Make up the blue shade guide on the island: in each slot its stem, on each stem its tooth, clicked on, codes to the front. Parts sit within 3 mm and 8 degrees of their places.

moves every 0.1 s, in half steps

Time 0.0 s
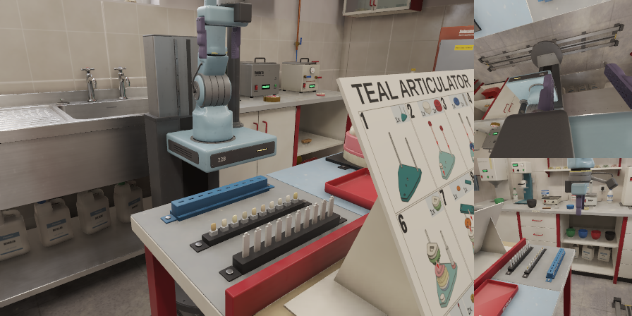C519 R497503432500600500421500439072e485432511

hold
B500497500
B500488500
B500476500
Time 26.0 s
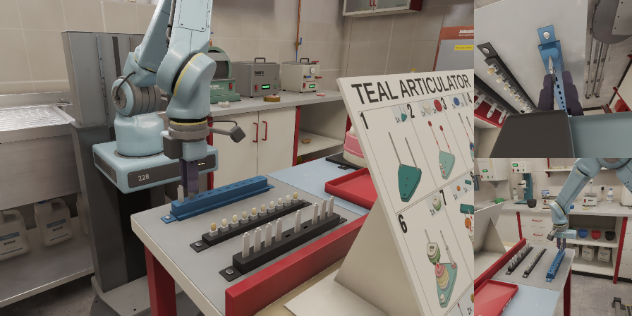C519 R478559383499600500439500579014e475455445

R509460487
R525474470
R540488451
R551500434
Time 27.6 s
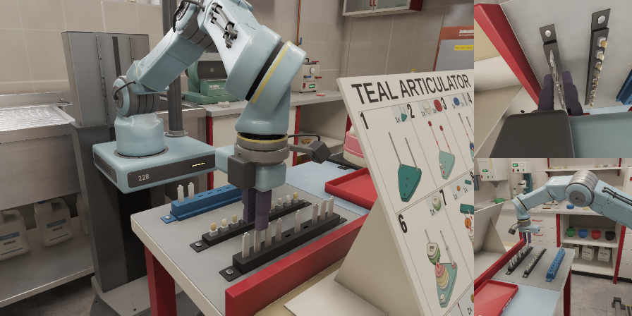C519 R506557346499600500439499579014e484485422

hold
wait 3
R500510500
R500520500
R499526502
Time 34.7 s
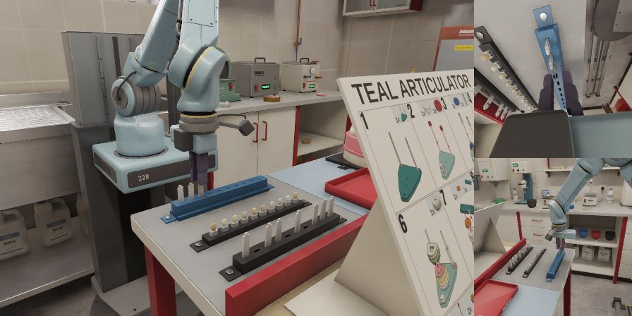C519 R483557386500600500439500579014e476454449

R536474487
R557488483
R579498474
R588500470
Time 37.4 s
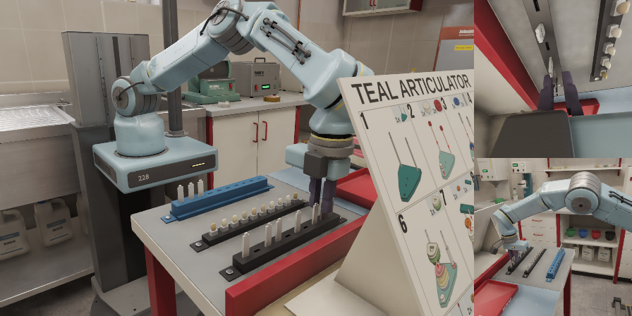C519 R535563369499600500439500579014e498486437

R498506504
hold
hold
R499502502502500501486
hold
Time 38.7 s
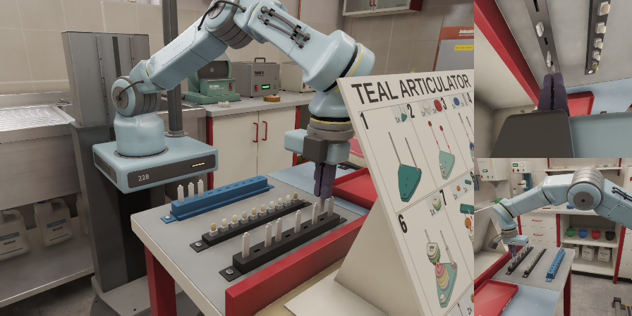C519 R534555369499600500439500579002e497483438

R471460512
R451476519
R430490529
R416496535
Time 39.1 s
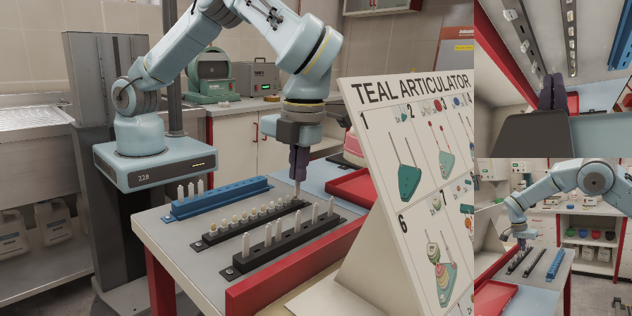C519 R522551374500600500439500579002e492472443

R410498538
R407500539e466446534
R404500540
R410498538
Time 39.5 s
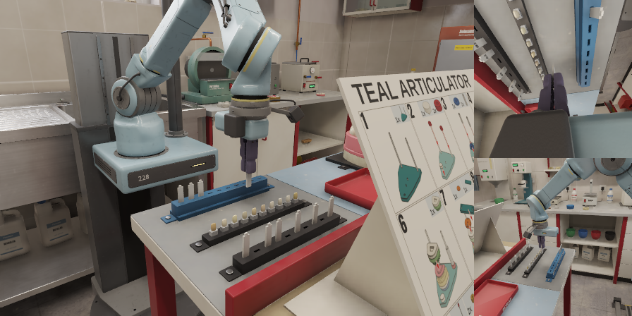C519 R502550383500600500439500579002e484460450

R417500533
R428502530
R443510522
R462520516
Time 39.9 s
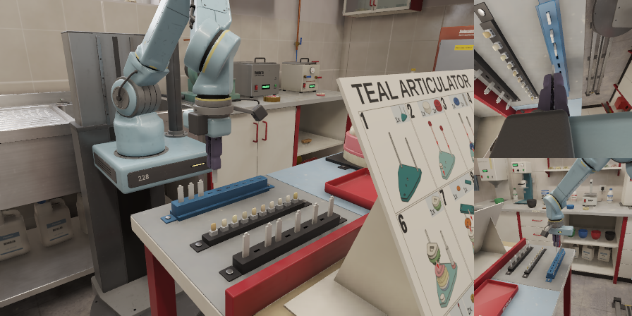C519 R487552389500600500439500579002e476452453

R480526508
R495522502
R500514500
hold
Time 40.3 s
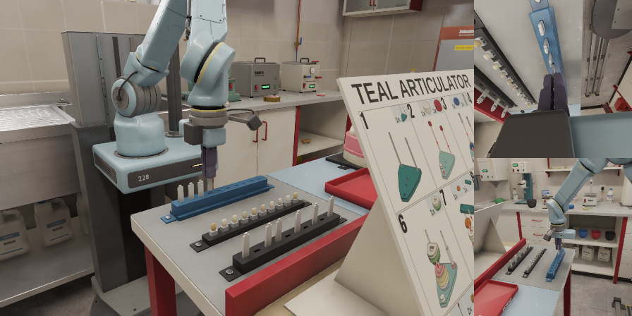C519 R486556390499600500439499579002e477453452

hold
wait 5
R500504500
R500506500
R500508500
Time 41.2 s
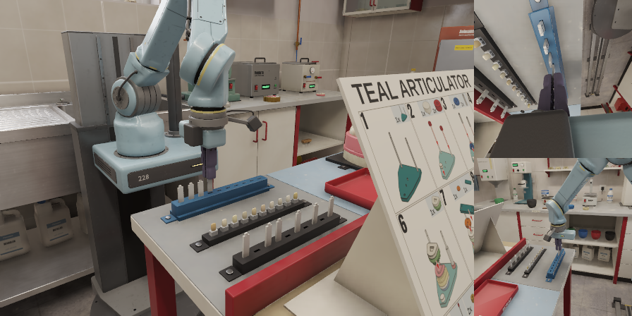C519 R486557390499600500439499579002e477453452

R500508500
R500510500
R500512500
R500514500
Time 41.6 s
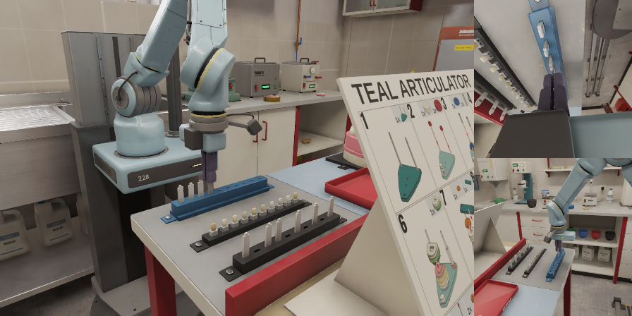C519 R486559389499600500439500579002e478454451

R500512500
R499512502
R499512502
R500510500
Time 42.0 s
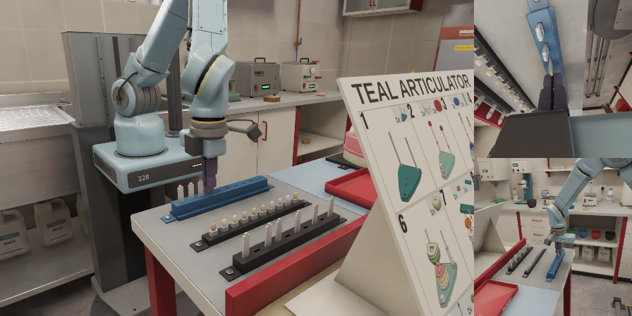C519 R486561389499600500439500579002e478455450

R500508500
hold
hold
R499502502500500500510
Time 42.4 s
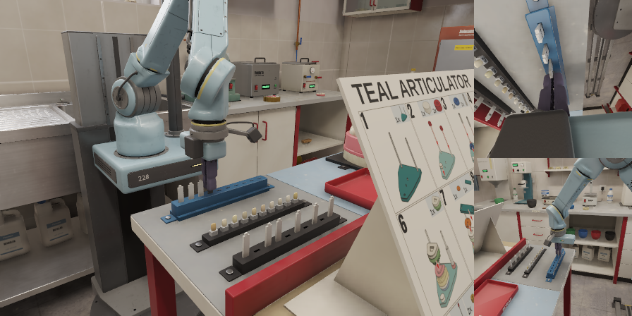C519 R486562389499600500439500579002e479456449

R499502502500500500508
hold
hold
hold
hold
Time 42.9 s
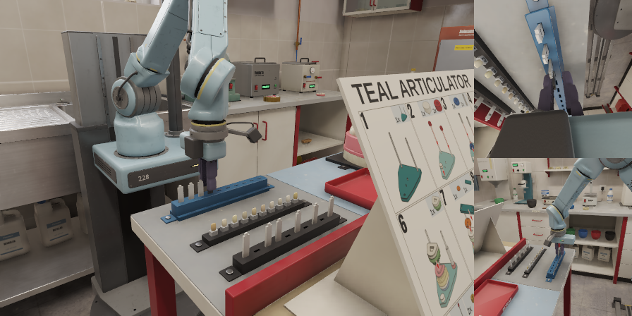C519 R486562389500600500439500579014e479456449

R501486498
R502470496
R506458494
R513460489
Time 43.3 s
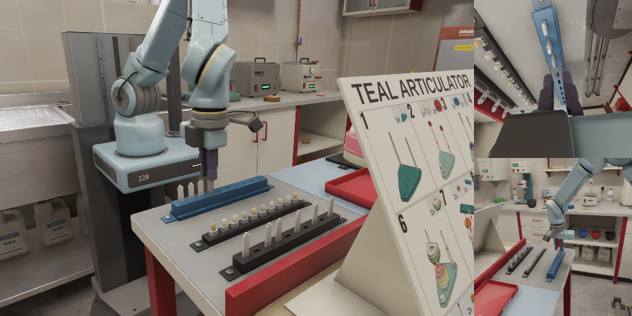C519 R487557389499600500439500579014e477454451

R532474474
R550488461
R567498447
R576500438
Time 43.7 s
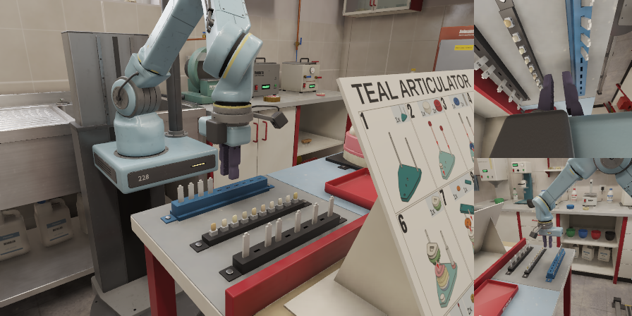C519 R499553379499600500439499579014e482459448

R578502435
R578502435
R576502438
R568502443
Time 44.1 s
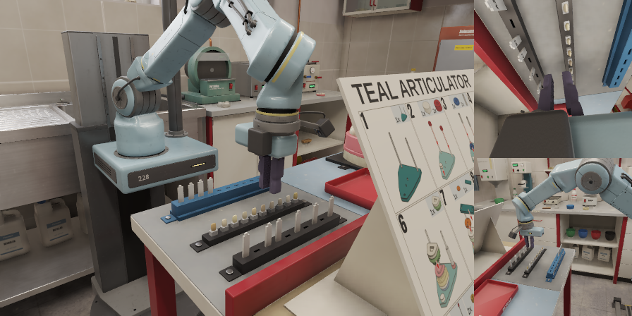C519 R515553365499600500439499579014e489472438

R557504453
R541510465
R523516483
R509520491
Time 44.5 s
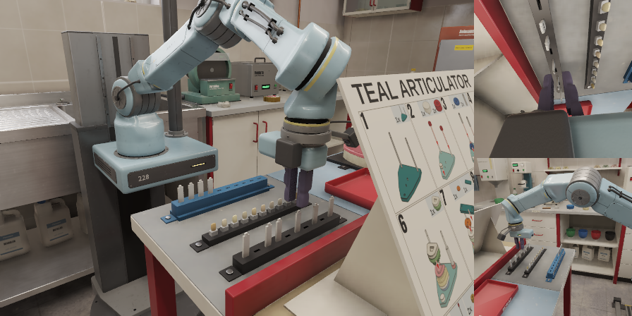C519 R523556359499600500439499579014e491483431

R502514496
hold
hold
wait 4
R500510500
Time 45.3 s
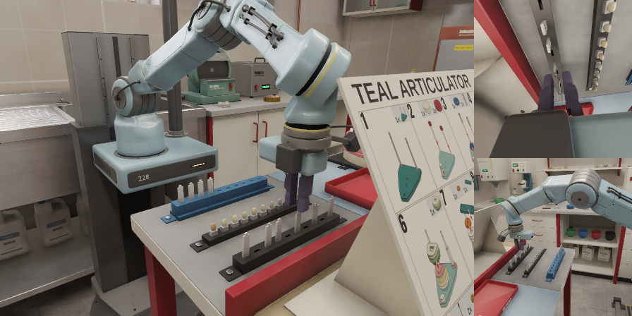C519 R523557359499600500439500579014e492484431

R499520502
R499526502
R501524503
R499518502
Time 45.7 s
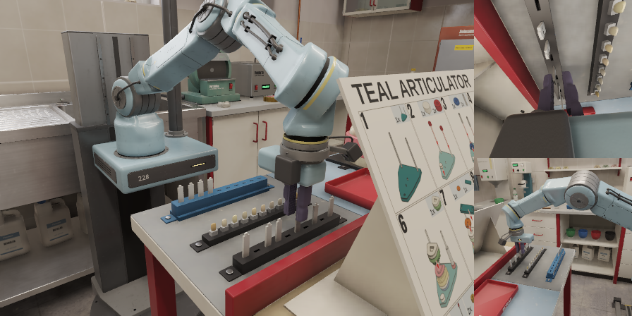C519 R523562359499600500439500579014e493486431

R498512504
R499506502
hold
R500502500500500500486
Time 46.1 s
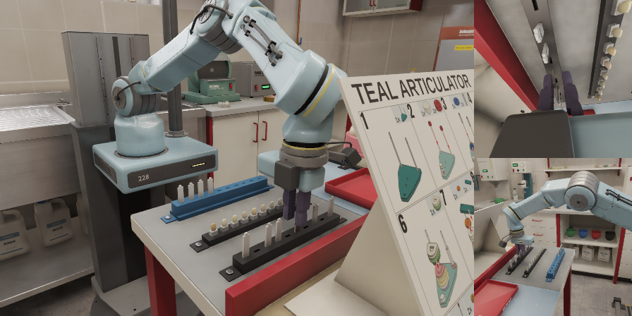C519 R523563359499600500439500579014e493486431

hold
hold
hold
hold
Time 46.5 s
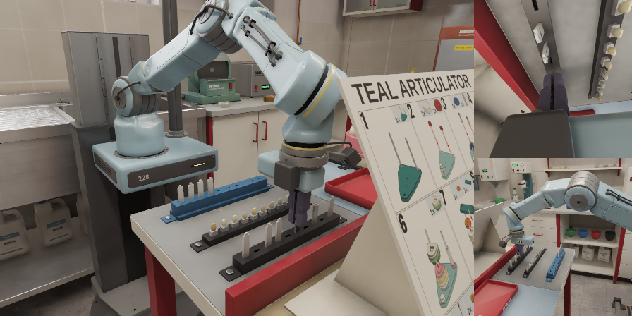C519 R523563359499600500439500579002e493486431

hold
R499480502
R497458501
R493446505
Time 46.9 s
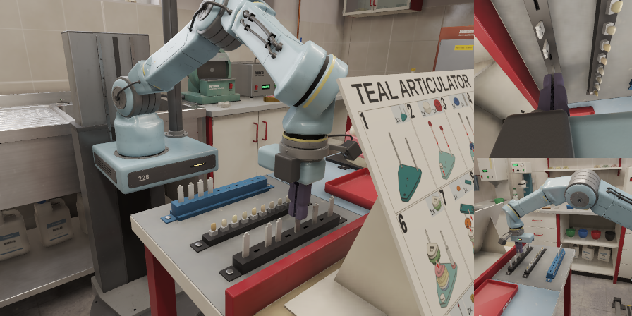C519 R523559359500600500439500579002e492484431

R486450513
R473462529
R458478546
R441492559
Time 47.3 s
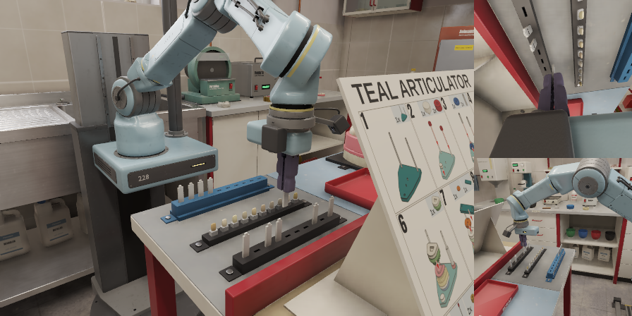C519 R517551365500600500439500579002e489473438

R431498570e480432559
R427498574
R428500577
R433500571
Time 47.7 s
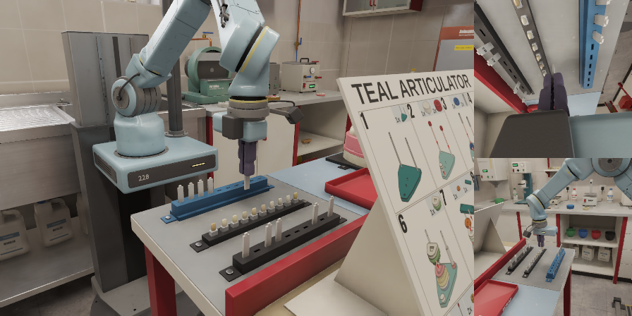C519 R501551381500600500439500579002e483459450

R440502561
R455510546
R468518531
R483524516
